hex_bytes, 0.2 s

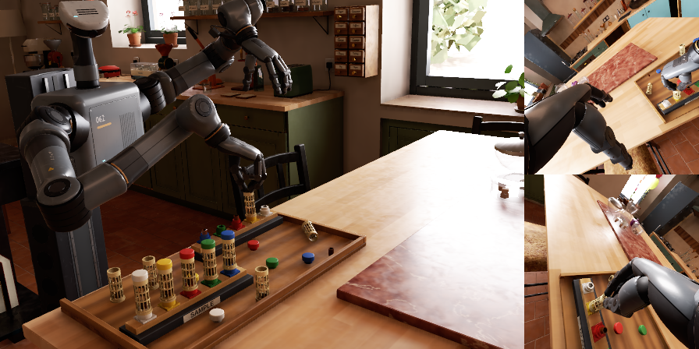R -53 417 1240, 3 100 0, 100 -3 6, 1, tips 17 37 124, 24 54 123, 6 54 123, -13 40 66. L -7 213 1464, 0 100 0, -80 0 59, 96, tips 17 13 122, 29 -106 123, 6 -107 125, -18 -107 121. Camera 549, -1 30 95, 100 4 0

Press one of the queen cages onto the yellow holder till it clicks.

7F580282F800800801FE780C8227F57FF7ED7FC8008008008007F87EC8017FF800800800801000800800800800800800800800800800800800
